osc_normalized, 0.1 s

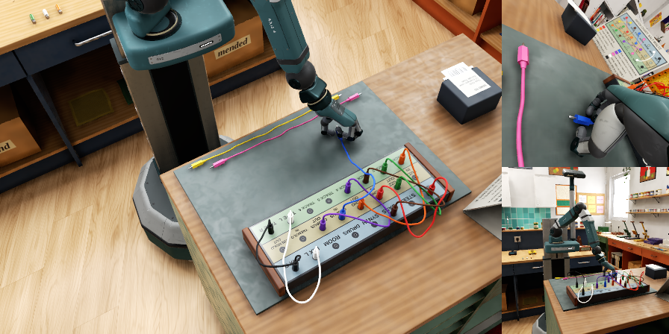R 475 354 5, 8 -7 -99, 68 74 0, 15, tips 17 26 106, 17 68 107, 6 44 75. Base. Camera 1245 -135 1147, -56 16 -81, 38 92 -7

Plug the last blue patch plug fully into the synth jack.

[0.000, 0.000, 0.000, 0.000, 0.000, 0.000, 0.80, 0.000, 0.000, 0.000, 0.001, -0.010, 0.003, 0.000, 0.000, 0.000, 0.000, 0.000, 0.000]
